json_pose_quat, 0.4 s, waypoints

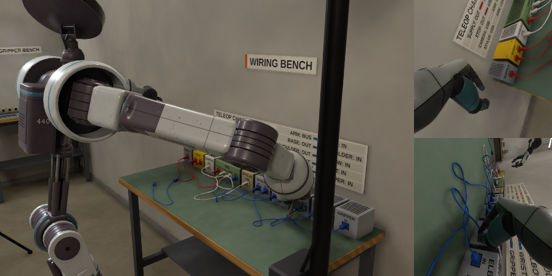R 757 -372 53, 72 0 -69, 1 100 2, 1, tips 21 44 153, 24 74 155, 9 56 78. L 757 581 203, 21 32 -92, -83 56 0, 14, tips 21 -34 153, 23 -83 155, 9 -54 93. Base. Camera -370 -1276 739, 58 77 -27, 80 -60 -2
{"right": {"position": [0.757, -0.372, 0.053], "rotation": [0.391, 0.010, 0.921, 0.005], "gripper": 0.001, "thumb": [0.021, 0.044, 0.153], "index": [0.024, 0.074, 0.155], "middle": [0.009, 0.056, 0.078]}, "left": {"position": [0.757, 0.581, 0.203], "rotation": [0.171, -0.459, 0.867, 0.092], "gripper": 0.014, "thumb": [0.021, -0.034, 0.153], "index": [0.023, -0.083, 0.155], "middle": [0.009, -0.054, 0.093]}, "base": [0.000, 0.000, 0.000]}

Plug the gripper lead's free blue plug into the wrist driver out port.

{"right": {"position": [0.760, -0.372, 0.053], "gripper": 0.000, "thumb": [0.026, 0.064, 0.147], "index": [0.027, 0.056, 0.149], "middle": [0.009, 0.055, 0.079]}}
